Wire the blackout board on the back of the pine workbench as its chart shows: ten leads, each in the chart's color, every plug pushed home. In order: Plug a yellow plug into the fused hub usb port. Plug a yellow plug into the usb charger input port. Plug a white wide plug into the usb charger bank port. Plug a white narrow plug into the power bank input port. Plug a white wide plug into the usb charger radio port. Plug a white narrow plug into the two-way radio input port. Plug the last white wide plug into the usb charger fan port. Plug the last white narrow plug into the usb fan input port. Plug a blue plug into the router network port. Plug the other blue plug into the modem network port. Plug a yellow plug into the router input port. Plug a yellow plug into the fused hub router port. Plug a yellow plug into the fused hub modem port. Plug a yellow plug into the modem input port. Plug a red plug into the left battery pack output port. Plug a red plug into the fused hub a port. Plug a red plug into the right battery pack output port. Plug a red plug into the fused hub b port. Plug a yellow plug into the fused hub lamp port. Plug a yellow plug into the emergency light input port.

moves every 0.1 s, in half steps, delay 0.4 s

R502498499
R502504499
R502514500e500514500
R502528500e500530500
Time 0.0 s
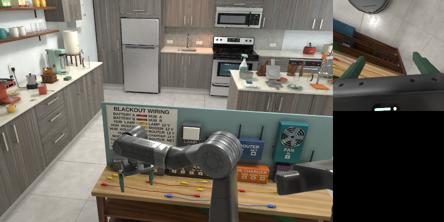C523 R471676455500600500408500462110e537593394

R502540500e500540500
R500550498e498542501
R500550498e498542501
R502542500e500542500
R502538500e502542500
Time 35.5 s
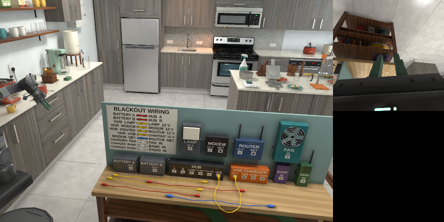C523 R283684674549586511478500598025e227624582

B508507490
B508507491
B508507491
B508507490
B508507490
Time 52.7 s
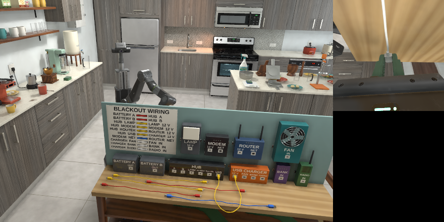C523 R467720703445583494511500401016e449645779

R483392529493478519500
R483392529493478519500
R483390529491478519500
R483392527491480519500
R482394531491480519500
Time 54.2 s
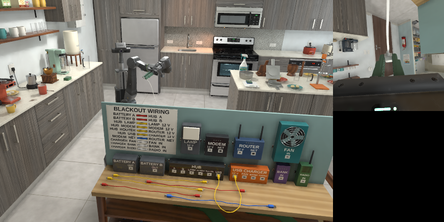C523 R454632730432540438568500426016e418625817

R485410538485482511500
R490434526490486508500
R491458519493490504500
R496480507
hold
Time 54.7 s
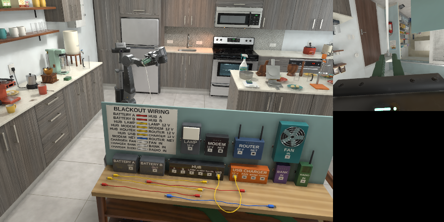C523 R449608741441524423579500439016e408624824

hold
R498500500
hold
hold
hold
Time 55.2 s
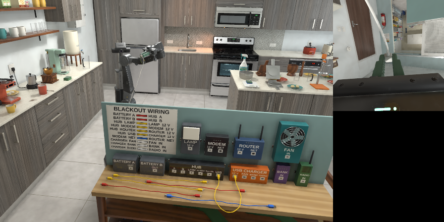C523 R448598745446518418584500446016e404624826

R500502500
hold
hold
hold
B500499501
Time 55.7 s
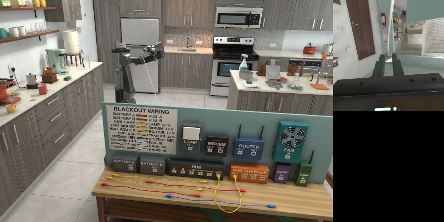C523 R448598745446518418584500445016e403624826

B500494506
B499484516
B499472527
B499461537
B500452546
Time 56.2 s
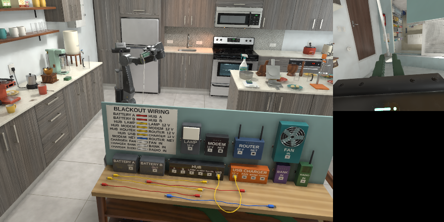C523 R448598745446518417584500446016e403624825

B500445554
R499500497 B501439560
B501435564
B501433566
B501433566
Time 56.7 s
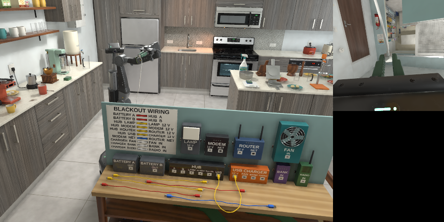C523 R442598745457518411590500457016e385624817

B501435564
B500439561
B500444555
B500451548
B500460539
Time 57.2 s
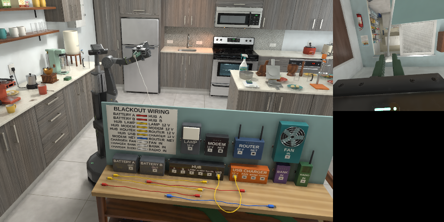C523 R432598742480518404598500480016e359624799

B500471529
B499482518
B499492508
B500495505
B500491509
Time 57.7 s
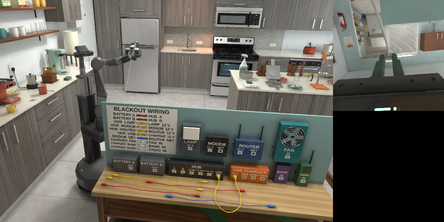C523 R425598738497518402600500497016e346624785

B500483517
B500475524
B500467531
B500461537
B500455543
